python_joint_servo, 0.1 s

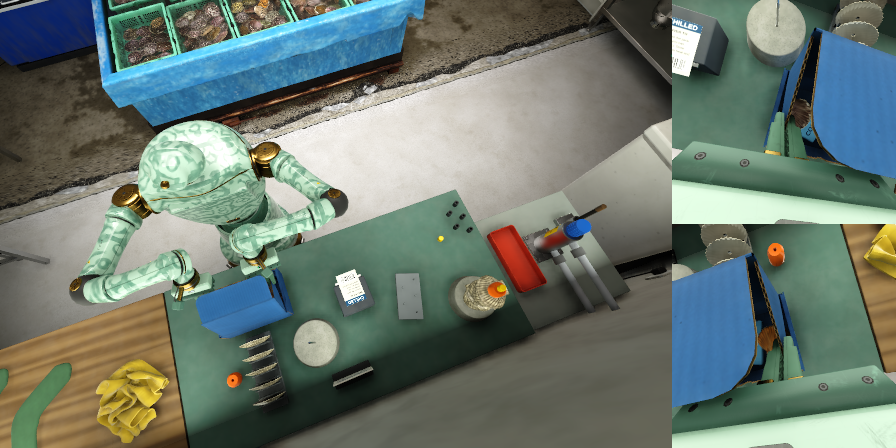R joints 117 29 -78 115 -145 125 42, 531 -92 191, 44 -2 -90, -5 -100 -1, 2. L joints 118 35 -78 118 -143 124 42, 529 123 192, 45 3 -89, 7 -100 0, 2. Torso joints 177. Base. Camera 783 290 1225, -33 9 -94, 33 94 -3
right.servo_j([2.047, 0.506, -1.357, 2.002, -2.527, 2.188, 0.733])
right.gripper.move(0.002)
left.servo_j([2.059, 0.605, -1.364, 2.064, -2.504, 2.170, 0.725])
left.gripper.move(0.002)
torso.move(0.177)
base.move(0.000, 0.000, 0.000)

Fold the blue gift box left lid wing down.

right.servo_j([2.081, 0.537, -1.467, 2.185, -2.622, 2.099, 0.942])
right.gripper.move(0.000)
left.servo_j([2.063, 0.631, -1.445, 2.248, -2.647, 2.120, 0.904])
left.gripper.move(0.000)
